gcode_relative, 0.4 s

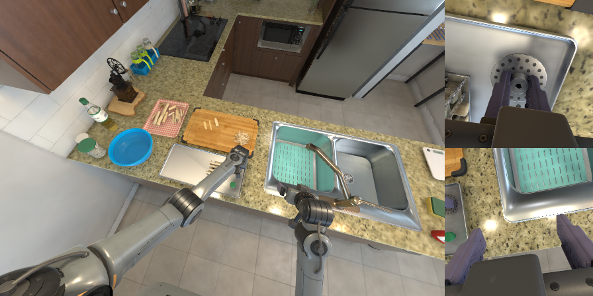R 429 -231 1161, 50 0 -87, 0 -100 0, 94. L 547 13 933, 0 0 -100, -1 -100 0, 23. Base. Head 15 63. Camera 221 16 1814, 44 12 -89, 26 -97 0

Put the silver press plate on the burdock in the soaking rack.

T2 G91 G1 X-0.3 Y0.9 Z45.9 A0.0 B0.0 C0.0 S18.9
